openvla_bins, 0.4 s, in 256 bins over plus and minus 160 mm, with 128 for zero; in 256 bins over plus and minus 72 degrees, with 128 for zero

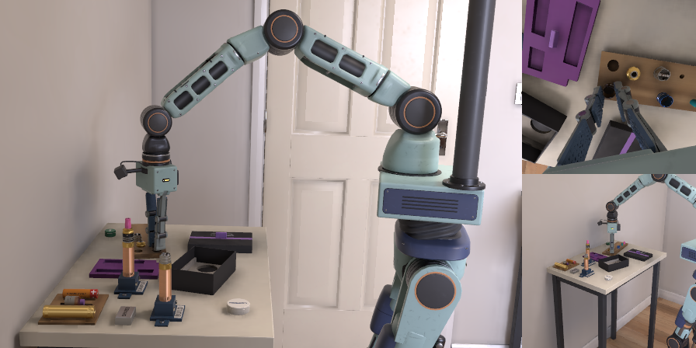R -246 153 1456, -3 98 21, -60 -19 78, 21. Base. Camera 498, 3 -98 -21

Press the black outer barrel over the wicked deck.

129 111 124 128 137 130 0 128 128 128
